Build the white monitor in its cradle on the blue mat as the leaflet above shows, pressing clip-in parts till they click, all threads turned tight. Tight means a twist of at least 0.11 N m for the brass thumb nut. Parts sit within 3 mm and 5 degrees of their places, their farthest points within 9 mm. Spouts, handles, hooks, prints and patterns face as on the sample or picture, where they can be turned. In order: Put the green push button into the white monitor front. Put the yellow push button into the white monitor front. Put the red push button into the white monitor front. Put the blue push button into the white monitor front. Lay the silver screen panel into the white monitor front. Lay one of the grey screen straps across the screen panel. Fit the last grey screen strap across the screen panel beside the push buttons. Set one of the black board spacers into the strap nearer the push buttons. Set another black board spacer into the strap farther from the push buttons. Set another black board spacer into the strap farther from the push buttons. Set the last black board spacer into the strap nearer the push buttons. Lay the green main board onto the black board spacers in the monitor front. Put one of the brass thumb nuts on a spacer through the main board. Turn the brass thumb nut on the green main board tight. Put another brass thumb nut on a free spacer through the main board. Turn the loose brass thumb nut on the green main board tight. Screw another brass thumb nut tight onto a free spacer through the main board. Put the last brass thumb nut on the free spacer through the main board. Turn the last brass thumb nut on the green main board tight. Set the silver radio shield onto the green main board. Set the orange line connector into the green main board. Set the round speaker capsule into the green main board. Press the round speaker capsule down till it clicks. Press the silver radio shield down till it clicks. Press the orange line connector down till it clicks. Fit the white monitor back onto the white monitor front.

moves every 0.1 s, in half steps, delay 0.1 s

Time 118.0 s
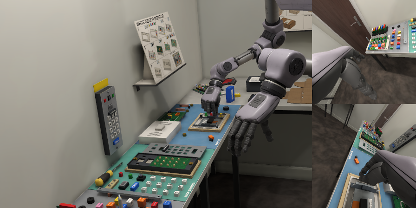C518 R553661676499600496440496420000t514540625i521550625m505544573r489540565l473538559e638582718 L551610478500600500593500536096t515512623i526395624m505394625r484394622l460398603e639578530

Rm500500497r500500497
Rt501505499m500500497r500501498l500500498
R497500494498506498500t501502499i500499499m500500499r500500499l500500499
R495502489495512495500t501495500i501508501m500500503r500500502l500500501
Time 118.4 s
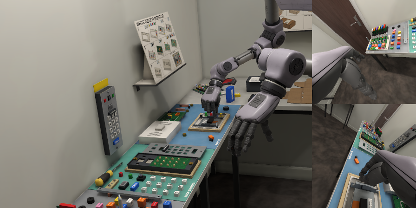C518 R553661676499600496440496420000t514540624i521549625m505544569r489541561l473538556e638582718 L551610478500600500593500536096t515512623i526395624m505394625r484394622l460398603e639578530

R492504481493518493500t501489500i502517502m500500505r500499504l500500503
R489506473493524491500t500490500i501516501r500500504l500500503
R488508465491528489500t500493500i501510499
R485508461491530489500m500500501
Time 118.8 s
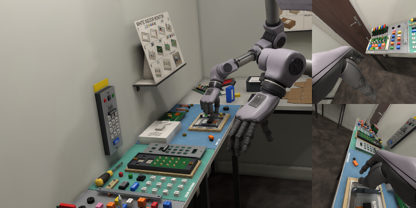C518 R551662671504599491428496430008t515530624i522563627m505544574r489540565l473538559e638585711 L551610478500600500593500536096t515512623i526395624m505394625r484394622l460398603e639578531

R486508463491532489500
R485510461488534487500
R485510461488534487500
R486508463488532487500
